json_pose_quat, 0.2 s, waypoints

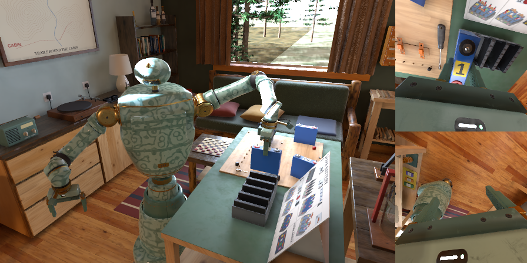R 375 -429 50, -9 -1 -100, 0 -100 1, 110. L 422 444 221, -1 0 -100, 75 -66 -1, 36. Base. Camera 1363 -123 802, -88 23 -41, 26 97 -2
{"right": {"position": [0.375, -0.429, 0.050], "rotation": [0.003, 0.999, 0.000, -0.046], "gripper": 0.110}, "left": {"position": [0.422, 0.444, 0.221], "rotation": [0.003, -0.912, -0.411, 0.003], "gripper": 0.036}, "base": [0.000, 0.000, 0.000]}

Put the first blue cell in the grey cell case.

{"right": {"position": [0.374, -0.429, 0.050], "rotation": [0.002, 0.999, 0.000, -0.046]}, "left": {"position": [0.432, 0.421, 0.210], "rotation": [0.001, -0.913, -0.407, 0.000], "gripper": 0.026}}
